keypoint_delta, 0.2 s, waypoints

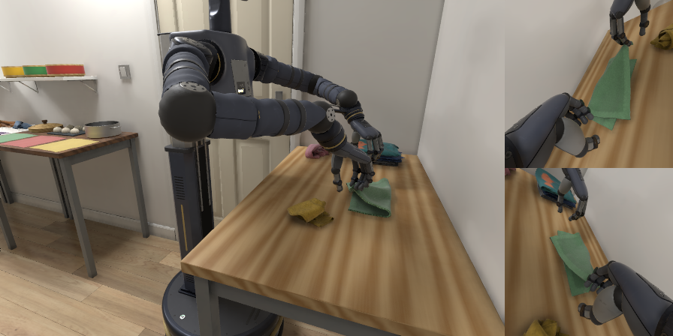R 247 288 691, 4 100 1, 93 -4 37, 31, tips 15 25 125, 21 70 125, 4 71 125, -13 70 122, -27 72 109. L 379 290 932, 3 100 -4, -45 4 89, 29, tips 15 -25 124, 21 -69 125, 4 -69 125, -13 -70 121, -28 -71 109. Base. Camera 1172, -1 32 95, 100 2 0

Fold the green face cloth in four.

R491491493509501504500499502t500500500i499500501m501497499r500499500l500500500 L500490510502502497500498486t500500500i500500500m500500500r500500500l500500500 B500500500
